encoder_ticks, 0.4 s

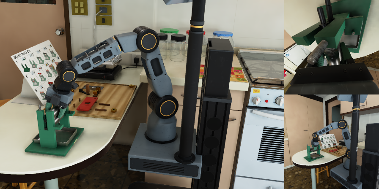R joints -30 11 104 -13 48 -53, 485 209 896, 35 0 -94, -94 -1 -35, 48. Torso joints 320. Base. Camera -53 1248 1436, 15 -91 -38, -98 -18 2
1706,2175,3233,1896,2591,1446,48,320,0,0,2048

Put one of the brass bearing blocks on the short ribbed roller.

1699,2146,3224,1902,2629,1443,48,320,0,0,2048
